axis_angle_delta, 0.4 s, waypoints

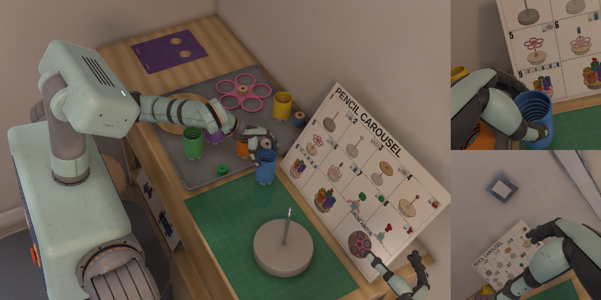R 495 -403 367, 24 97 -7, 90 -25 -37, 81, tips 13 -10 103, 18 89 104, 3 90 105. L 543 75 99, 14 -52 -84, -97 -26 0, 50, tips 13 -8 104, 18 -70 105, 4 -71 105. Base. Camera 49 -641 1116, 30 58 -75, 89 -45 1

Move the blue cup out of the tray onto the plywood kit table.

right position: 0.0 0.0 0.0
left position: 0.1 0.1 0.1; gripper: 5.3; thumb: 0.0 0.2 0.0; index: 0.0 -0.2 0.0; middle: 0.0 -0.2 0.0
